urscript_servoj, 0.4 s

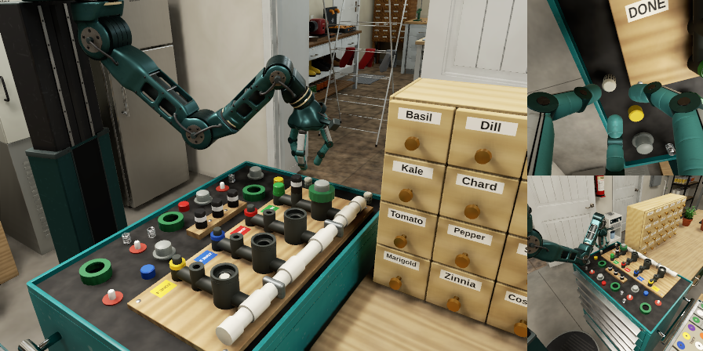R joints -1 41 92 16 -97 161, 607 40 68, -1 -1 -100, -89 -46 1, 36, tips 0 -26 152, 23 13 152, -23 13 152. Torso joints 715. Base. Camera 846 -947 504, -31 85 -42, 94 33 -4
servoj([-0.0186, 0.7222, 1.6098, 0.2834, -1.6908, 2.8116])
rq_move(193)
set_thumb([0.000, -0.026, 0.152])
set_index([0.023, 0.013, 0.152])
set_middle([-0.023, 0.013, 0.152])
set_torso([0.715])
set_base([0.000, 0.000, 0.0000])

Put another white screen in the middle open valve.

servoj([-0.0272, 0.6798, 1.5645, 0.3243, -1.6162, 2.7441])
set_thumb([0.000, -0.027, 0.152])
set_base([0.000, 0.000, -0.0001])
